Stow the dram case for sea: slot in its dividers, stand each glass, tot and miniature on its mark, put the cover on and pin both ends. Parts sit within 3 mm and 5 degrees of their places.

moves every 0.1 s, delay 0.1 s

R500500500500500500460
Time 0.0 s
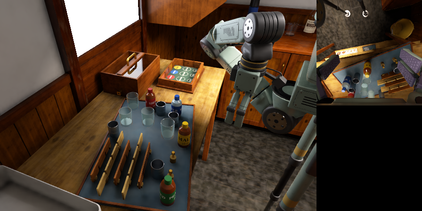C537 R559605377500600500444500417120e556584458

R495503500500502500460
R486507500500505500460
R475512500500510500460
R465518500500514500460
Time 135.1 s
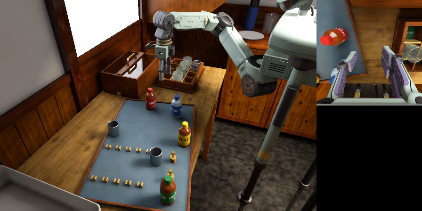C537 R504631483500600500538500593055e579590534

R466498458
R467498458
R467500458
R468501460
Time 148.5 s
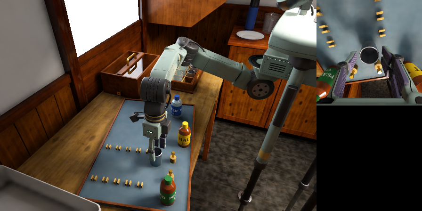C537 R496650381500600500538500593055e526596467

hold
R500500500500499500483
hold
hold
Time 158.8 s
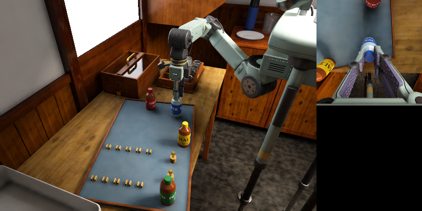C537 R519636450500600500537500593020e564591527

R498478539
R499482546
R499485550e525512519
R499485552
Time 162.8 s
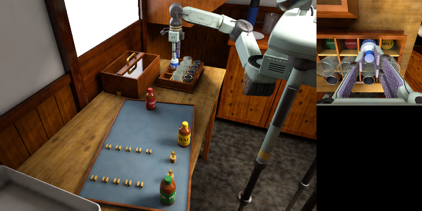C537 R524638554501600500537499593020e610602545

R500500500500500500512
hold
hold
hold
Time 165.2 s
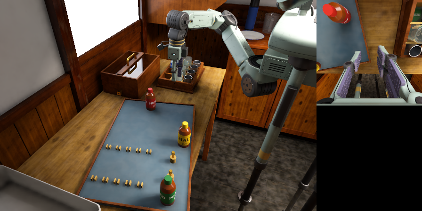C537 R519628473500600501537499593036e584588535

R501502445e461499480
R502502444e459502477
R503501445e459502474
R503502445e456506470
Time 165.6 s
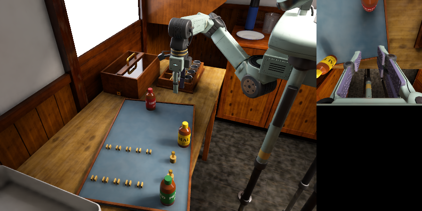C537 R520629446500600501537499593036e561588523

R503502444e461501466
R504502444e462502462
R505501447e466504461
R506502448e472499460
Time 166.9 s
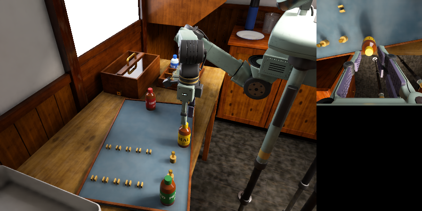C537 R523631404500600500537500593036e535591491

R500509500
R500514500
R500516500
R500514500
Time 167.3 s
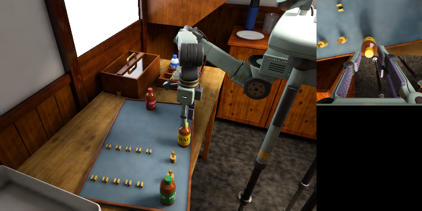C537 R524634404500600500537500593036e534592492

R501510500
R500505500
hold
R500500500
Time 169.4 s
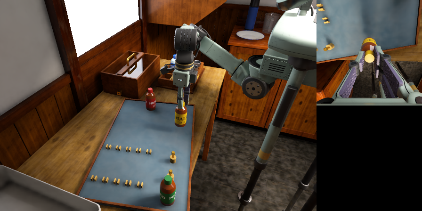C537 R521628429500600499537501593020e546596514

R497490552e536495534
R497490553e536497532
R498490551e539494528
R498490551e537497525
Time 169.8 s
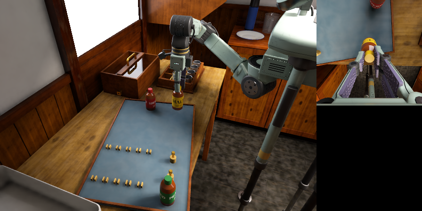C537 R520624449500600499537501593020e557596525

R499489552e539496522
R499489553e539495519
R500489552e540492515
R501489552e538493512
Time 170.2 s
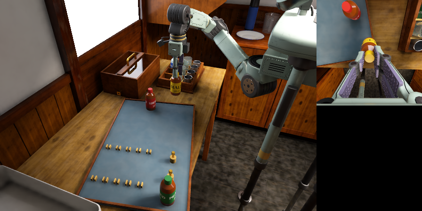C537 R519620471500600499537501593020e574594534

R502489551e531499511
R502490550e530498508
R502490552e531494505
R503489552e528495504
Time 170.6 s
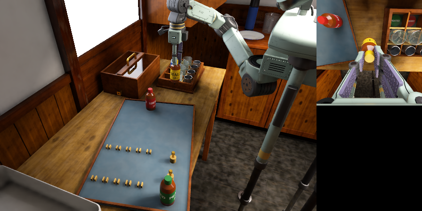C537 R520615493500600499536501593020e588593539

R504489551e527491501
R505490552e523494501
R506489553e517499502
R506490552e513499501
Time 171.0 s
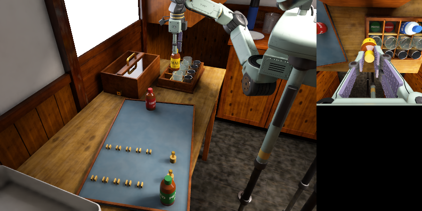C537 R522611518500600499537501593020e601590540

R506490550e513494498
R506489550e512490495
R507490550e509489494
R508492551e506491495
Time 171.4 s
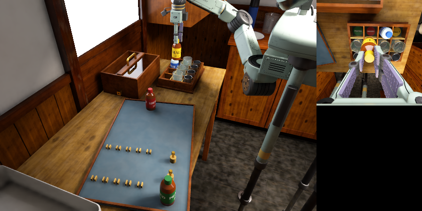C537 R525606540500600499537501593020e605587539

R508495550e503494496
R507503546e501500500
R507513542
R505526532
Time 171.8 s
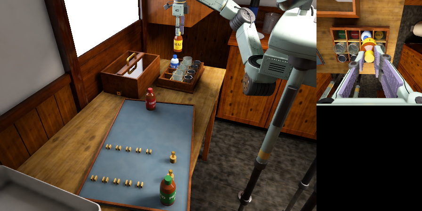C537 R529605559500600499537501593020e606586538

R504536523
R502538512
R501532505
R500522500
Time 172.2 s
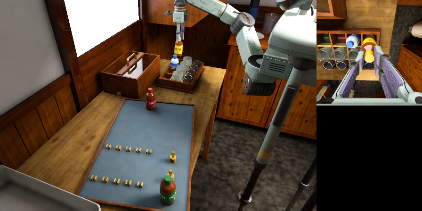C537 R531619570500600500537500593020e609593542

R500512500
R500505500
hold
hold
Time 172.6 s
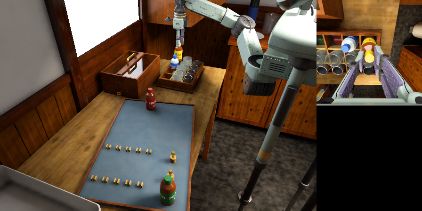C537 R531626570500600500537500593020e611596543

R500499499
hold
R500500500
R500502500
R499504500
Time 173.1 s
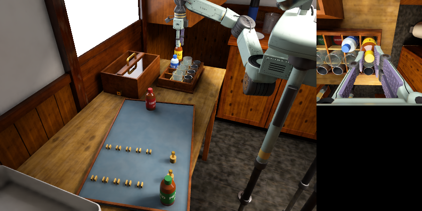C537 R531626570500600500537500593020e611596543

R499506499
R500509499
R500511500
R500514500
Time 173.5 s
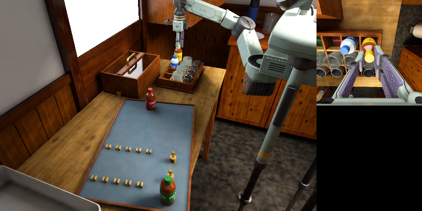C537 R530630570500600500537500593020e612598544

R500516500
R500515500
R500512500
R501508500
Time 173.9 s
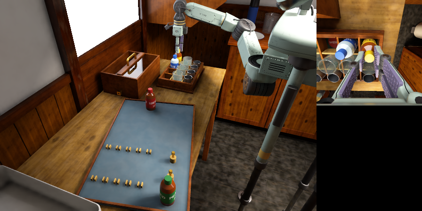C537 R530636570500600500537500593020e613601545

R501505500
hold
hold
R499500500500500499511
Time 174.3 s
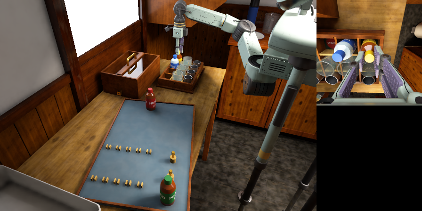C537 R530638570500600500537500593020e614602545

hold
R500500500
hold
R500498500
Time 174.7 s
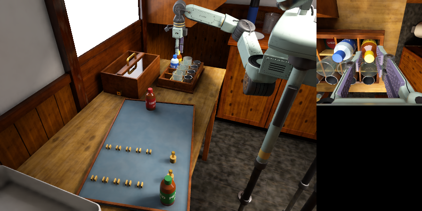C537 R530638570501600500537500593032e613602545

R500490500
R499480498500500500504
R497473491
R494473483
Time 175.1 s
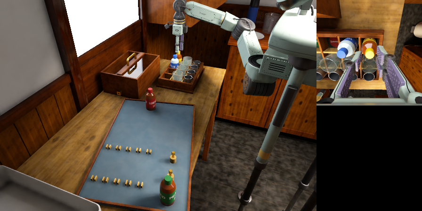C537 R530632569501600500537500593035e612600545

R489482471
R485493460
R482500453
R481501450
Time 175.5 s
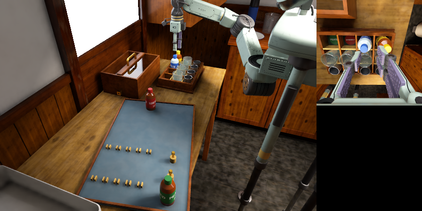C537 R525626555501600500537499593036e609595543

R480501449
R480502449
R480503448
R481503448499500501500
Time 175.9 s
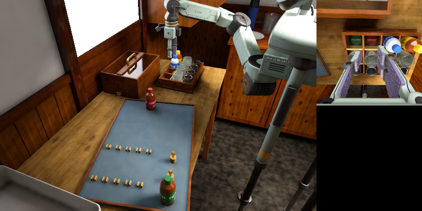C537 R516627533501600501537499593036e603592541

R481502448
R481502449
R480502449
R480502449e465503492
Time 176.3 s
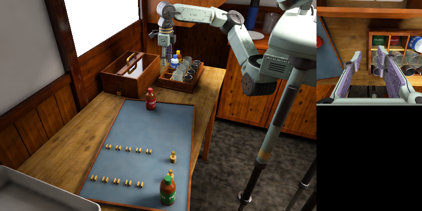C537 R508628511501600500537500593036e593589538

R480502449e461510492
R481503449e463505488
R481502449e465496482
R481502449e465496480
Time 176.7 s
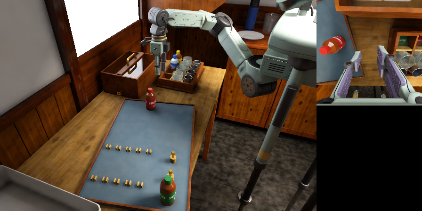C537 R500629489501600500537500593036e578590534

R481502450e460507481
R482503453e462509480
R486504463e473504482
R490503475e483500487
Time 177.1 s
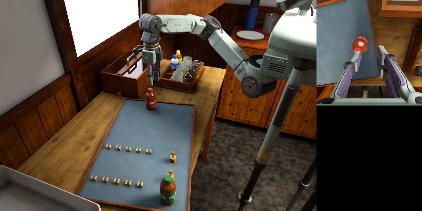C537 R491630467501600500537500593036e559591523

R495501487e492500494
hold
hold
hold
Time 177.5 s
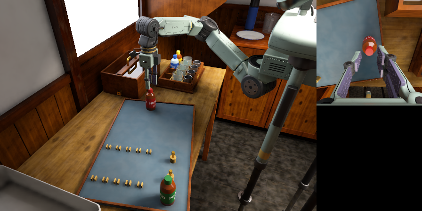C537 R490631464500600500537500593036e557590521

hold
R500504500
R500509500500499500500
R500514500
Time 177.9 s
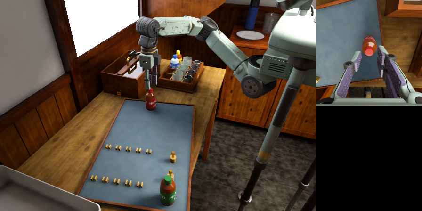C537 R490632464500600500537500593036e557591521

R500517500
R500514500
R500509500
R501505500
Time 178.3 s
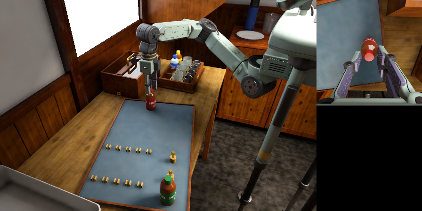C537 R490638464500600500536500593036e556594523

R500502500
hold
R500500500500500500479
hold
hold
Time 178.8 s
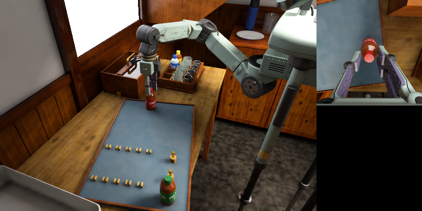C537 R490639464500600500536500593035e556594523

hold
hold
hold
hold
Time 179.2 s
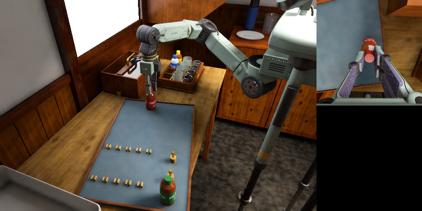C537 R490639464500600500536500593021e557594523

hold
R500494501
R501488504
R505481513
R509478523
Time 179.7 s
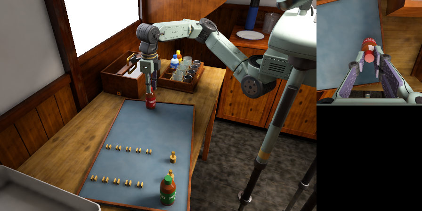C537 R490636465500600500536500593020e557593523

R513480534
R516483542
R517485546
R517485548
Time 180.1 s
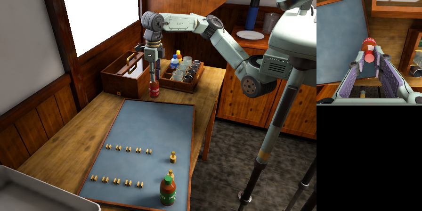C537 R495628478500600499536501593020e567591529

R517485548
R517486547
R518486547e526505513
R517486547
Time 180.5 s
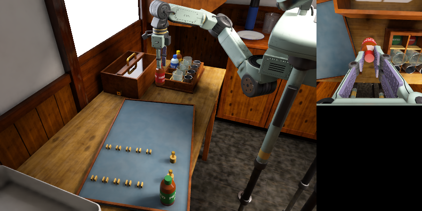C537 R503622498500600499536501593020e580591535

R517487547
R517488546
R518492547
R517496547e527494502
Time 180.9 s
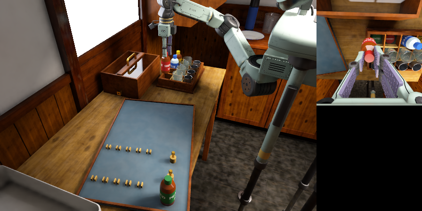C537 R510617518500600499536500593020e590593540

R515503541e525496502
R513509534e520503504
R508518521e513510506
R504522511
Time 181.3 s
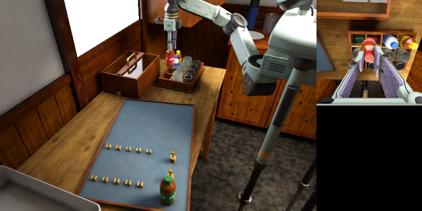C537 R517618536500600499536501593020e600593541

R501518503
R500511500
R500505500
hold
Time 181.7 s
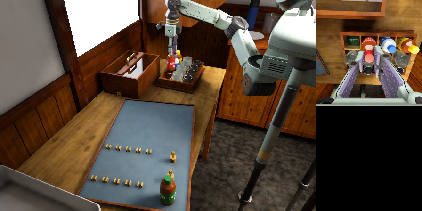C537 R518625539500600500536500593020e602597543

hold
hold
R500500499
R500502499
R500505500
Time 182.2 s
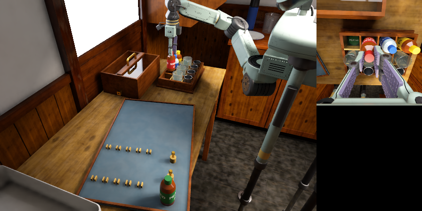C537 R518626539500600500536500593020e602597543

R500507500501500500500
R500509500
R500511499500500500500
R500513500
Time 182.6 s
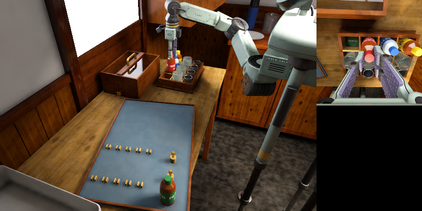C537 R518631539500600500536499593020e603599544

R500515500
R500514500
R500512500
R501508500
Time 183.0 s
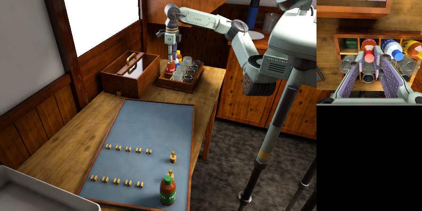C537 R518636539500600500536500593020e604602545

R500505500
R500502500
hold
hold
R500500500500500500511
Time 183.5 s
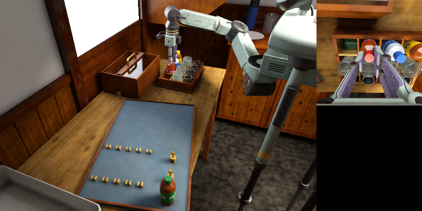C537 R518638539500600500536499593020e604603546

hold
hold
hold
hold
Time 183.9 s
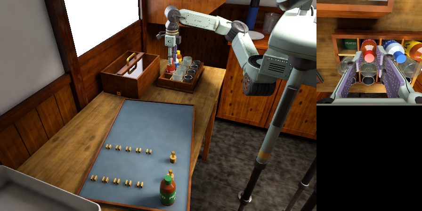C537 R518638539500600500536499593032e604603546

hold
R500495500
R500485500
R500476495500500500504
R499471486
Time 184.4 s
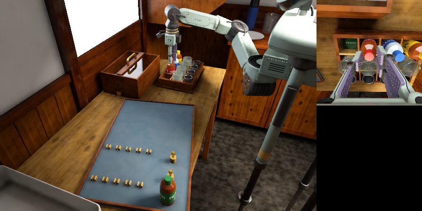C537 R518635539500600500536499593032e604601545

R498477474
R498487461
R497496453
R496499448
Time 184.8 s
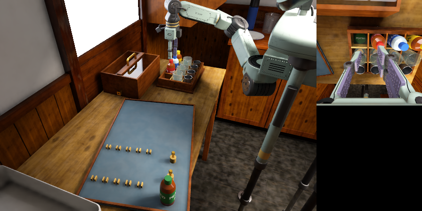C537 R517626528500600501536499593036e601595543

R497501446
R497501445
R497501445
R496501445
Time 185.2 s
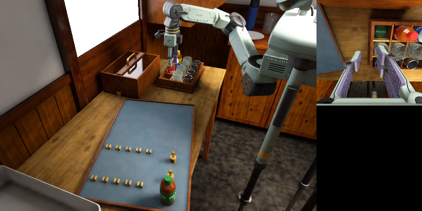C537 R516626506500600501536499593036e595591540

R496502447
R496502447e468500490
R496501446e462506491
R496501446e463502486
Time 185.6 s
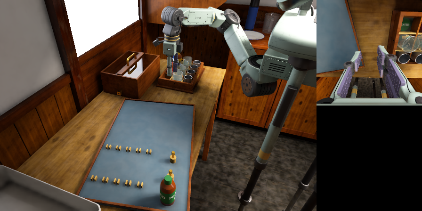C537 R514627483500600501536499593036e584587535

R497501445e460504483
R497502445e461502479
R496502447e460503476
R496501446e459504473
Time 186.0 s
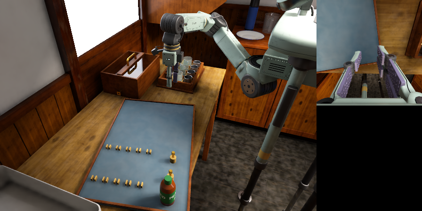C537 R513627459500600501536499593036e567588527

R496501445e463499469
R497501447e465501466
R497501446e464505463
R496502446e468502461
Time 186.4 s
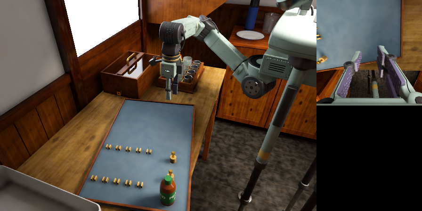C537 R511628436501600501536499593036e551588514

R496502445e474496458
R497501446e475502457
R497501446e473509454
R496502445e477507452
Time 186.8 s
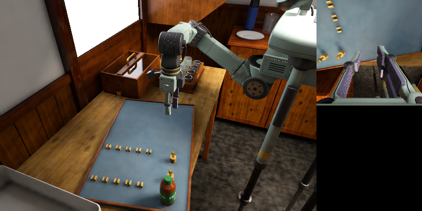C537 R510628413501600501536499593036e538589495

R496502446
R496501446
R496501447
R496501446499499501500
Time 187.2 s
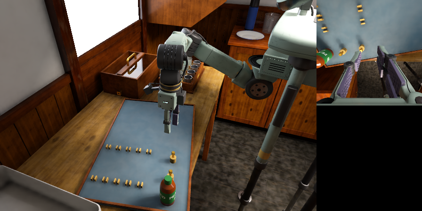C537 R508629389501600501536499593036e530590473

R496501446
R496501447
R496502448
R496502448
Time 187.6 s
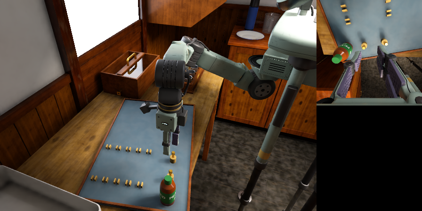C537 R507629366501600501535499594036e529590450

R496502455
R497503467
R497502482
R498501493
